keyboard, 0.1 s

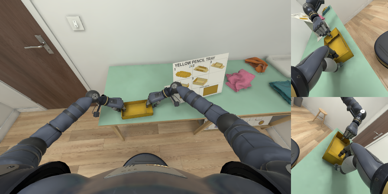R 38 643 370, -26 97 -4, -95 -26 -15, 16, tips 15 26 124, 15 72 125, 6 44 75, -10 40 66, -22 39 60. L -171 656 340, 8 100 3, -99 8 -15, 0, tips 16 -47 123, 16 -63 124, 7 -45 62, -10 -43 56, -22 -42 51. Base. Head 0 55. Camera 674, 0 82 58, 100 0 0

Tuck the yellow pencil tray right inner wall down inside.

R> f1 l4 x2 thumb 0 1 0
